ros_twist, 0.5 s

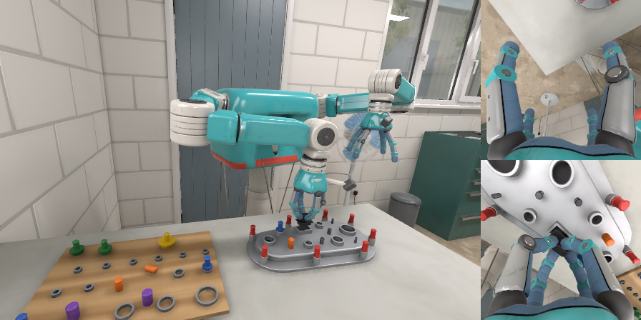R 438 -166 959, -3 0 -100, -25 -97 1, 16, tips 0 -15 122, 8 0 123, 0 15 122, -11 0 123. L 413 122 1092, 0 0 -100, 0 -100 0, 126, tips 0 73 123, 73 0 123, 0 -73 123, -73 0 123. Base. Camera 812 -593 1253, -83 49 -27, 50 86 4

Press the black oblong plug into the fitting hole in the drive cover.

right_twist: {linear: {x: -0.002, y: -0.002, z: -0.033}, angular: {x: 0.00, y: 0.00, z: 0.00}}
right_gripper: {position: 0.001}
right_thumb: {thumb_x: 0.000, thumb_y: 0.000, thumb_z: 0.000}
right_index: {index_x: 0.000, index_y: 0.000, index_z: 0.000}
right_middle: {middle_x: 0.000, middle_y: 0.000, middle_z: 0.000}
right_ring: {ring_x: 0.000, ring_y: 0.000, ring_z: 0.000}
left_twist: {linear: {x: 0.000, y: 0.000, z: 0.000}, angular: {x: 0.00, y: 0.00, z: 0.00}}
left_gripper: {position: 0.126}
left_thumb: {thumb_x: 0.000, thumb_y: 0.000, thumb_z: 0.000}
left_index: {index_x: 0.000, index_y: 0.000, index_z: 0.000}
left_middle: {middle_x: 0.000, middle_y: 0.000, middle_z: 0.000}
left_ring: {ring_x: 0.000, ring_y: 0.000, ring_z: 0.000}
cmd_vel: {linear: {x: 0.000, y: 0.000}, angular: {z: 0.000}}
